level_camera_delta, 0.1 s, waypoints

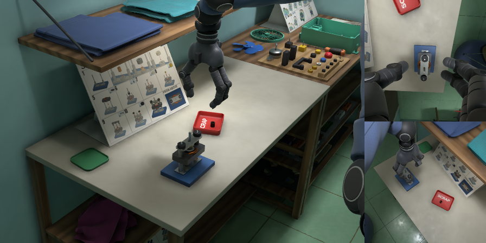R 84 663 1291, -1 100 -1, 82 0 -58, 70, tips 0 -47 175, 15 46 176, -15 46 177. Base. Camera 904, 2 50 86, 100 -3 0

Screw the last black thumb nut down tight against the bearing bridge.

R502497504501499500500t500501500i500500500m500500500 B500500500
